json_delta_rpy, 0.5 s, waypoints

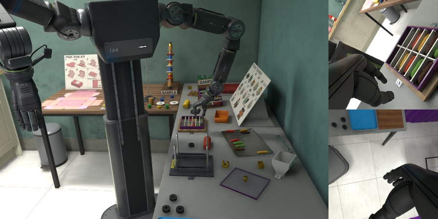R 421 -359 445, -70 -12 -71, 70 12 -71, 81, tips 13 -10 103, 18 89 104, 3 90 105, -11 90 102, -24 88 86. L -21 385 99, 15 -8 -99, 68 73 4, 10, tips 13 -24 105, 13 -55 105, 5 -37 62, -8 -34 55, -18 -33 50. Base. Camera 1219 -265 716, -87 32 -37, 36 93 -6

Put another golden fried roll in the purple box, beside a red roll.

{"right": {"position": {"x": -0.6, "y": 0.0, "z": 0.3}}, "left": {"position": {"x": 162.1, "y": 64.2, "z": -1.0}, "rotation": {"roll": 11.0, "pitch": 7.7, "yaw": -34.4}, "thumb": {"thumb_x": 0.1, "thumb_y": -0.5, "thumb_z": 0.1}, "index": {"index_x": 0.3, "index_y": 0.8, "index_z": 0.0}, "middle": {"middle_x": -0.1, "middle_y": 0.0, "middle_z": -0.7}, "ring": {"ring_x": 0.0, "ring_y": 0.0, "ring_z": -0.4}, "little": {"little_x": 0.1, "little_y": 0.0, "little_z": 0.1}}}
